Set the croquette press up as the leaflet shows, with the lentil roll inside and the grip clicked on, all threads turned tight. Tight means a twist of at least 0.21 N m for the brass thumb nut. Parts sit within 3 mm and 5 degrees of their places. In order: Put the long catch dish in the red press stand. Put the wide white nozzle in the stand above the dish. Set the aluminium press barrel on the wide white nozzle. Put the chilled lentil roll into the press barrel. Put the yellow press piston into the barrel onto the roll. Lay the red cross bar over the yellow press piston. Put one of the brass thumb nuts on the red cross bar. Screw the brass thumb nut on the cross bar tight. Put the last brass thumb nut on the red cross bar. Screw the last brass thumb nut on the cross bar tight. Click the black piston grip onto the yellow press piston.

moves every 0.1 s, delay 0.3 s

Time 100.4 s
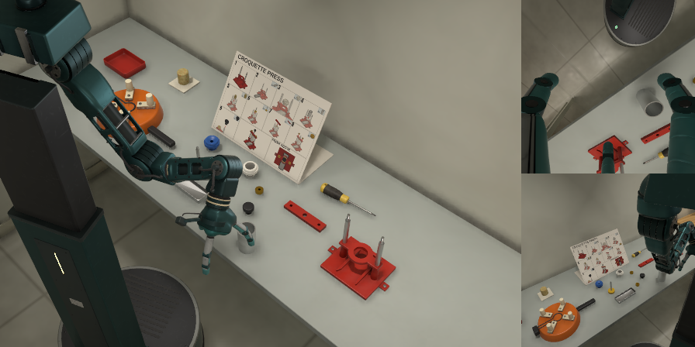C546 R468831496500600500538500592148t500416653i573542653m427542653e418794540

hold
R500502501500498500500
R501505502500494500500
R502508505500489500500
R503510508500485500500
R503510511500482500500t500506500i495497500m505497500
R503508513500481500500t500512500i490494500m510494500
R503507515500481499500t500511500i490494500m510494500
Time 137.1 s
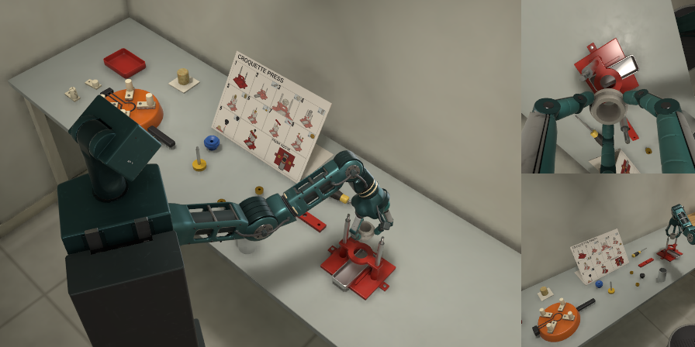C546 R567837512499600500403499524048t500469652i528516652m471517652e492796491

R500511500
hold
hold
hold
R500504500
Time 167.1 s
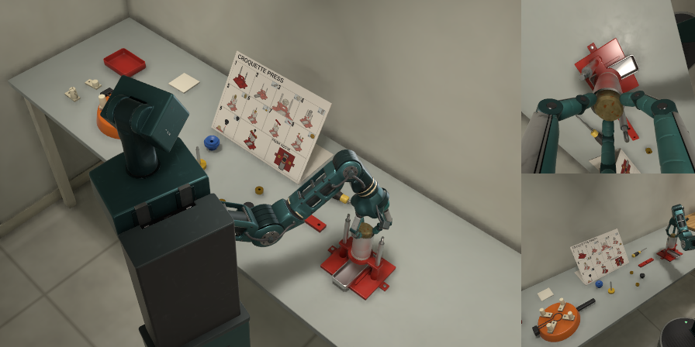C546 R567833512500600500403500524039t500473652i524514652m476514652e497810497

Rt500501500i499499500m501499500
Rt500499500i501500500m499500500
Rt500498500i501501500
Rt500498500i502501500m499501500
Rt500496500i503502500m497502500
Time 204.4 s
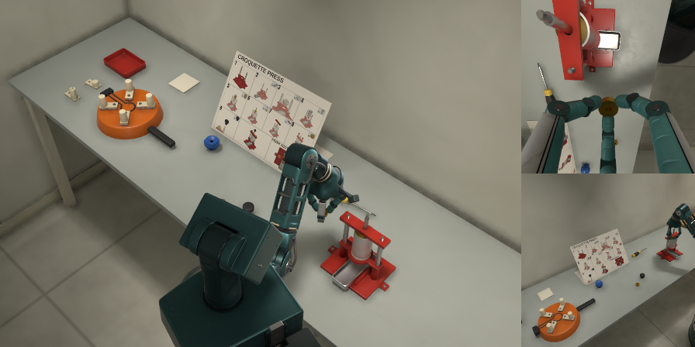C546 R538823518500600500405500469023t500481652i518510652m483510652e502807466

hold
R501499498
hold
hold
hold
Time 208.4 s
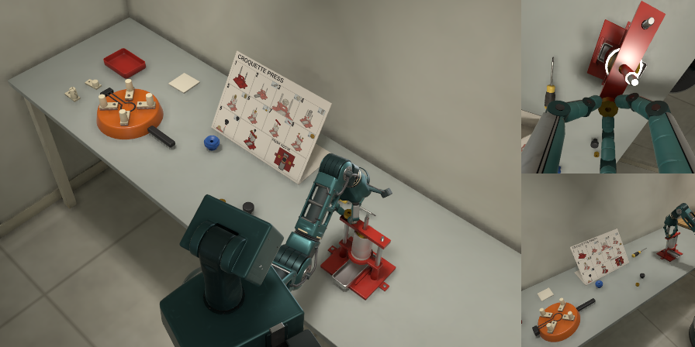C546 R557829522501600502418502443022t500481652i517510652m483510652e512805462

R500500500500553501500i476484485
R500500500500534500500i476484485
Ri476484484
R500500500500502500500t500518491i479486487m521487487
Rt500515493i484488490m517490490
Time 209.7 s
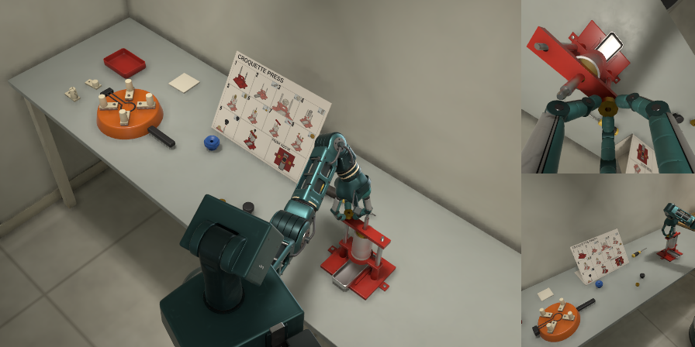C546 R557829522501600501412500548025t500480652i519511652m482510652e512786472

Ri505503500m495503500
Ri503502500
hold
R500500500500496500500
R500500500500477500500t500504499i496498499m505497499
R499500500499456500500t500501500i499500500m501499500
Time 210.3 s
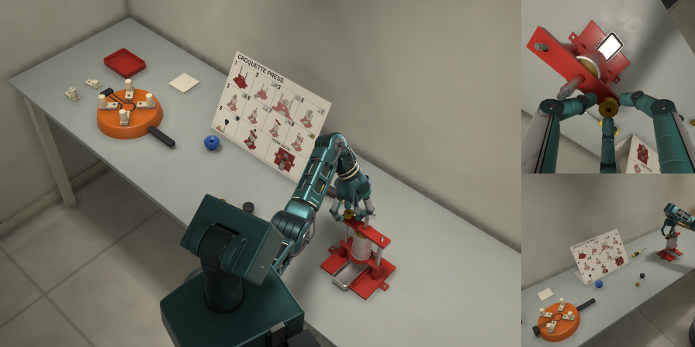C546 R557829522501600501412500548037t500473652i523514652m477513652e512786472

R499500499499446500500t500504499i496498499m504498499
R500500499499444500500t500499501i501501501m498501501
R501500499499444500500
R501500499500449500500t500501501i499500501m501499501
R501500499501467500500t500503499i497498499m504498499
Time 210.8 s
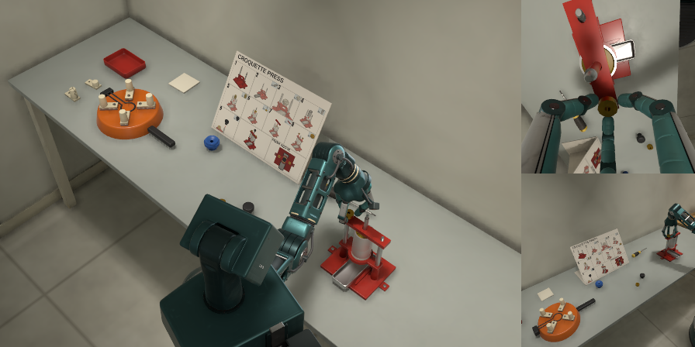C546 R556829522500600501401500487031t500476652i521512652m479512652e511798467

R500500500500490500500t500513495i484491493m516491493
R500500500500520500500t500502500i499499500m501499500
R499500500500544500500t500508497i492495496m510494495
R499500500500555500500t500513494i485491492m517490491
R499500500500556500500t500514493i484491491m517490490
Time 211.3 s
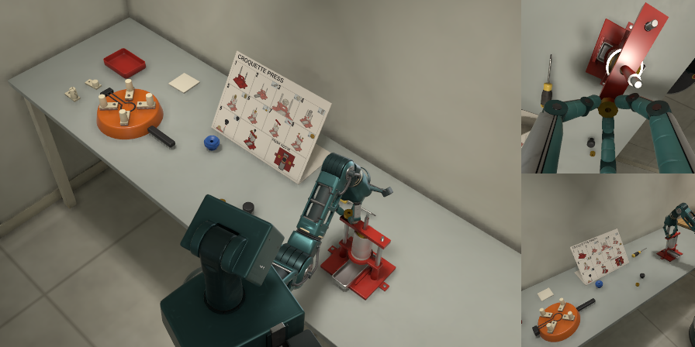C546 R557829522500600500425500434025t500479652i517510651m482510651e513805462

R500500500500556500500t500512494i487492493m514492492
R500499500500552500500t500508496i490494495m510494495
R499499499499534500500t500502499i497498499m503498499
R499499500499511500500t500499500i501500500m499500500
R500499500500483500500t500499500
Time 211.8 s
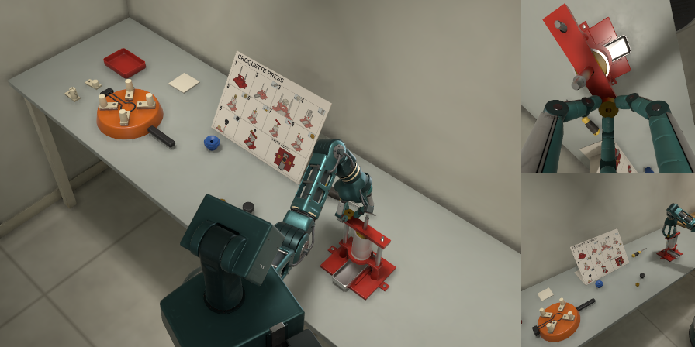C546 R557829522500600501404499529022t500480651i517510651m484510651e511793469

R500500500500462500500t500498500i501501500m499501500
R499500499500450500500t500498500i501501500m498501500
R500500499500446500500
R501500499500445499500
R501500499500446499500t500499501i501501501m499501501
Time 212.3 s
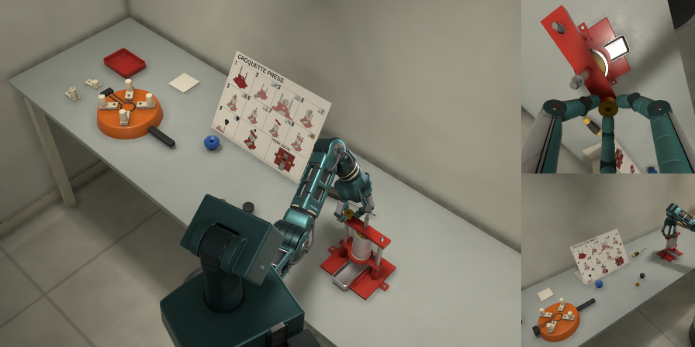C546 R557829522500600500402500522027t500478651i519511651m482511652e511792470

R500500500500461500500
R500500500501482500500t500508497i490494496m510494496
R500500499500511500500t500503500i498499500m502499500
R500500499500538501500t500507497i491495496m508495496
R500500500500553501500t500512495i485491492m516491491
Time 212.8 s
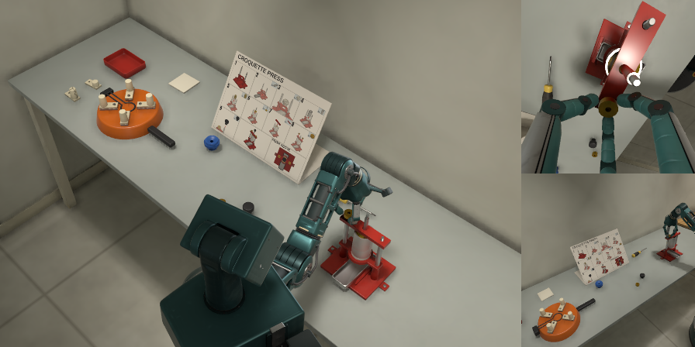C546 R556829522500600500425500434031t500476652i520512652m480512652e513804462

R500500501500557500500
R500500501499555499500t500513494i485491492m517490491
R501500501499553499500
R501499500500539499500t500506497i493496496m508495496
R501499500500519499500t500499500i500500501m499500500
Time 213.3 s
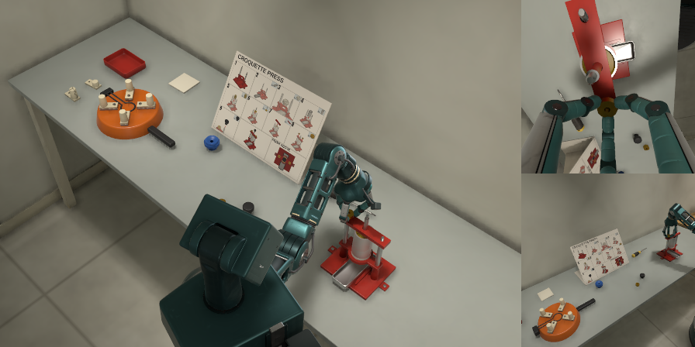C546 R556829522499600500400499504022t500480651i516509651m484509651e511798467

R501499500500493500500t500499500i501501500
R501500500500469501500t500498500i501501500m499501500
R500501499500454501500i501500499m499501500
R500500499500447500500
R500500500501445500500
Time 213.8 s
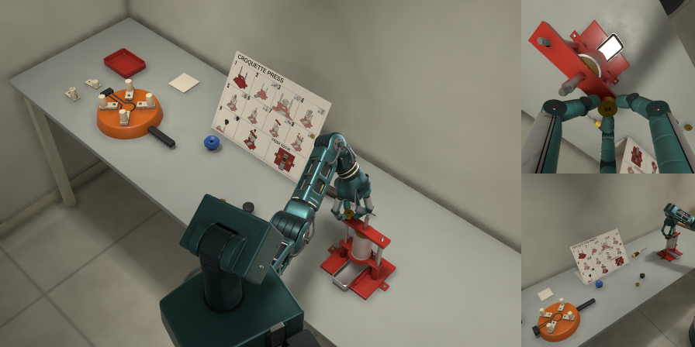C546 R556829522500600500407500537026t500478651i518511652m482510651e511786472

R500500500501445500500
R500500499501453499500t500502501i500500501m500500501
R501500499500473499500t500503499i496497498m505497498
R500501500500499500500t500514494i482490491m518489490
R500500500500528501500t500521489i474485483m527484482
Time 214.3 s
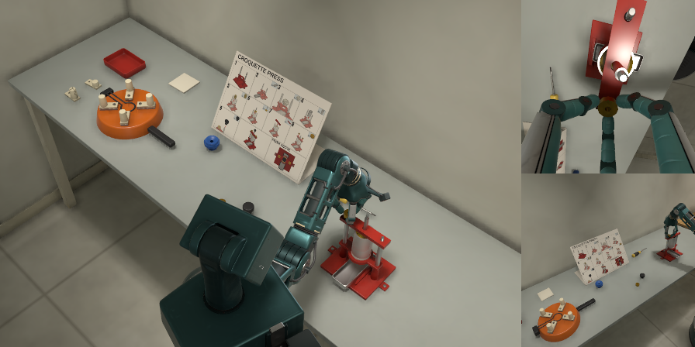C546 R556829522500600500417500445028t500477651i519511651m481511651e512803464

R499500500500548501500t500515493i481489489m521488488
R499500501500556500500m521488488
R499499501500557500500t500516492i480489488m523487486
R499499501500555499500t500517491i478488486m524486484
R500499501500547499500t500512495i485492492m517490491
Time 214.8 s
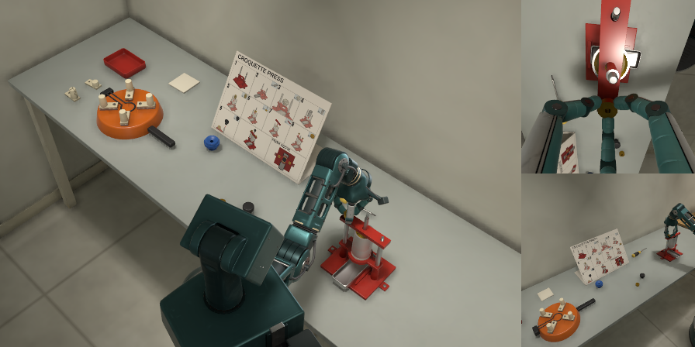C546 R557829522499600500403499474022t500480651i516509650m483510651e512802464

R500499501499528499500t500503499i496498498m504498498
R500499501499505500500t500499500i501500500m499500500
R500499501500479500500t500499500m499501500
R500500500500459500500t500499500i500500499
R499501499500449500500
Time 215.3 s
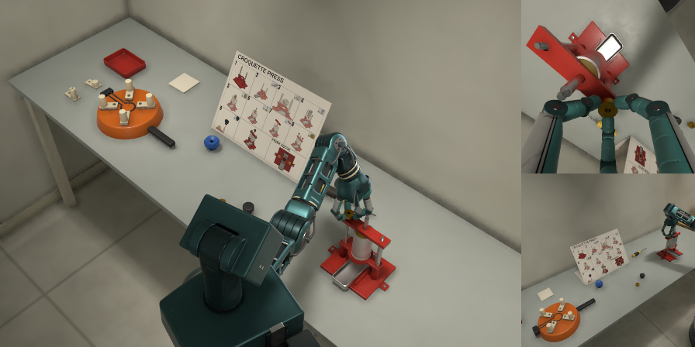C546 R556829522500600500411500546023t500480651i516509650m483510651e512785472

R500500499500446500500
R501500499500445500500t500500499
R501500500500447500500t500498501i504502502m499500501
R501501500500465500500t500502499i499499500m503498499
R500500500501488500500t500514495i484491493m517490491
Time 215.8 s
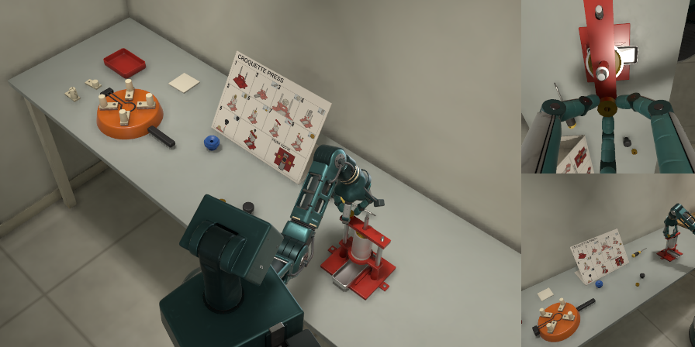C546 R556829522500600500405500469027t500477651i518511650m481511651e511800466

R500500499500517500500t500524487i471484481m529483480
R500500499500539500500t500522488i471483480m529483479
R500499500500533500500t500518490i477486484m525486483
R500499500500515500500t500520489i475486483m526485482
hold
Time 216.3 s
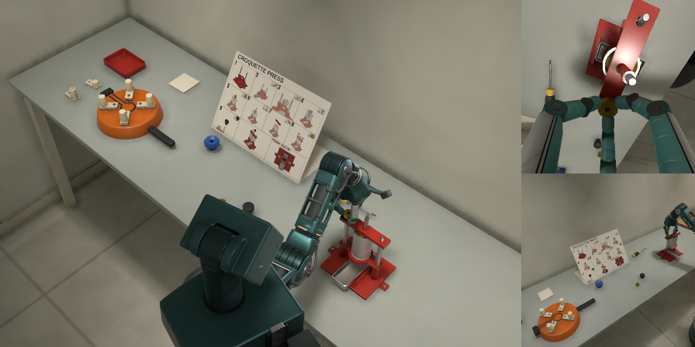C546 R556829522500600500419500441022t500481650i517510650m484509650e513804462

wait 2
Rt500519490i476486484m525485483
hold
R501498499
Ri477486485m524486484
hold
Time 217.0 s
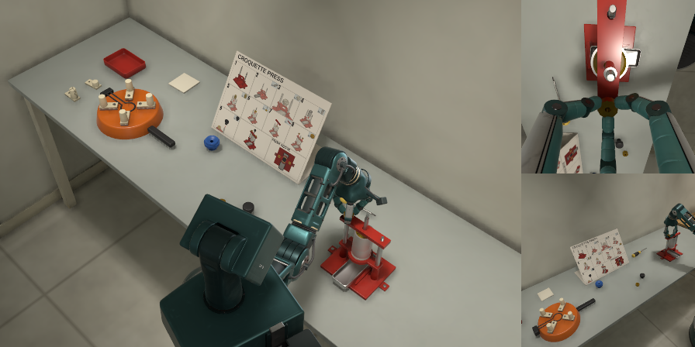C546 R556829522500600500405500468021t500481650i516510650m484509650e511801465

hold
R500499499500523500500
R500499499500546500500t500518491
R500499500500554500500
R500498500500550500500t500515493i481489489m520488488
R500498499500534499500t500506497i492496496m508495496
R500498499500512499500t500499500i501500500m499500500
R500499499500485500500t500499500
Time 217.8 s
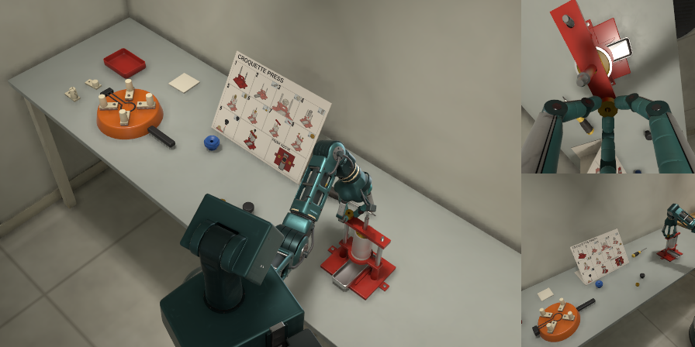C546 R556829522499600500402499519021t500481650i516510650m484509650e511793470

R500499499500464501500t500499500m500500499
R500500499500451500500i499500499
R500500500500446500500
R500501500500445500500
R500500499500445500500t500498501i504502502m497502502
